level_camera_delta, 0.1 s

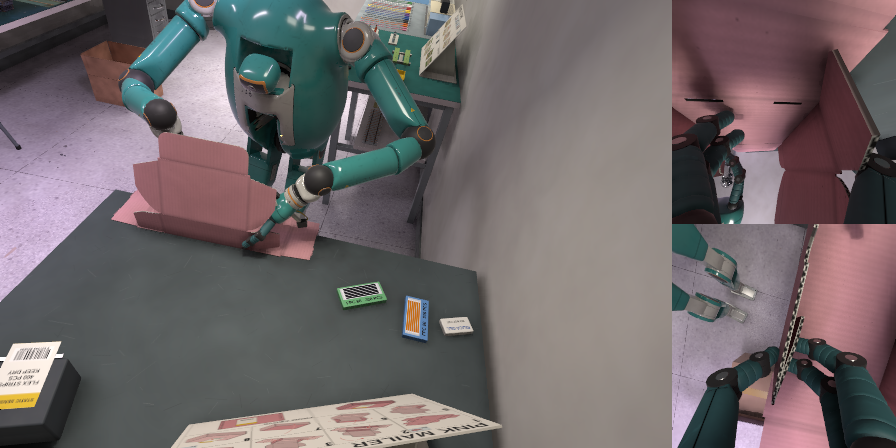R -302 721 855, 25 97 1, 12 -3 -99, 4, tips 0 -12 146, 12 14 145, -12 2 145. L -134 726 720, -69 72 -8, 0 -11 -99, 93, tips 0 53 145, 12 -62 146, -12 -53 147. Base. Camera 1558, 8 68 73, 99 -12 0

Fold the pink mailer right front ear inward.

R500501501500500500496t500508498i500500501m500492496 L498509497497507499489t500493500i500509501m500506500 B500500500
